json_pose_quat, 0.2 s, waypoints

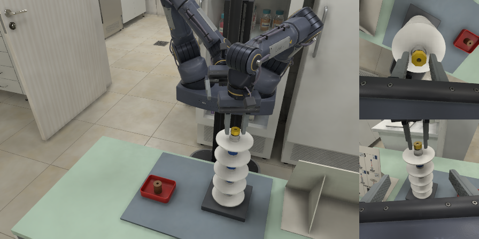R 445 65 341, 87 31 -38, 33 -94 0, 110. L 596 120 316, 0 0 -100, 32 -95 0, 37. Base. Camera 1296 189 824, -78 -27 -56, -32 95 -2
{"right": {"position": [0.445, 0.065, 0.341], "rotation": [0.094, -0.817, -0.142, -0.551], "gripper": 0.110}, "left": {"position": [0.596, 0.120, 0.316], "rotation": [0.001, 0.987, 0.162, 0.000], "gripper": 0.037}, "base": [0.000, 0.000, 0.000]}

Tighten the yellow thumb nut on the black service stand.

{"right": {"position": [0.445, 0.065, 0.340], "rotation": [0.096, -0.818, -0.143, -0.549], "gripper": 0.109}, "left": {"position": [0.597, 0.120, 0.316], "rotation": [0.001, 0.985, 0.171, 0.000]}}
